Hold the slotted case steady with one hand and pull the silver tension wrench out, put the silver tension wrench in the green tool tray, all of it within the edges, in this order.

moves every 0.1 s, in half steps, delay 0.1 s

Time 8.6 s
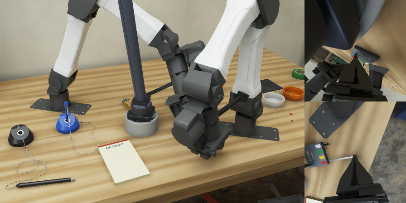C529 R545638438520595523573501432001 L516640468516584449562532572000

R501478503501526512500 L492438536506496492500
R502478510501538516500 L475428557511494492500
R500476518501548521500 L457430568512492493500
R497472530501556522500 L429442566512492497500
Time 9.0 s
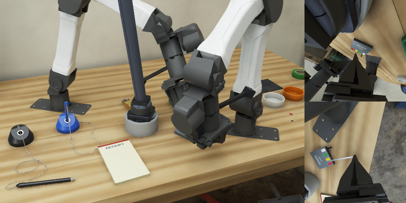C529 R545634439517596520558507419000 L513629476521586454561525575000

R496470538501560522500 L406458560512492499500
R491470547498564523500 L390470550511492501500
R489470552494562522500 L386476539510492502526
R484472559491564520500 L383480527507494503500
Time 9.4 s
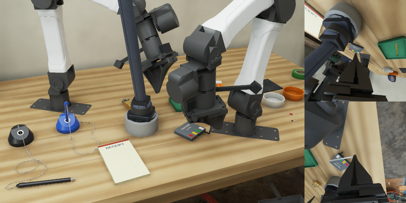C529 R543628446508599514519512402000 L496621488525589462558518580000

R477476564490564517500 L384484516507494503540
R472478573487564514500 L391492506507494503526
R470480579483562512500 L406500498505494504529
R467482584482562509500 L430504494505494504500
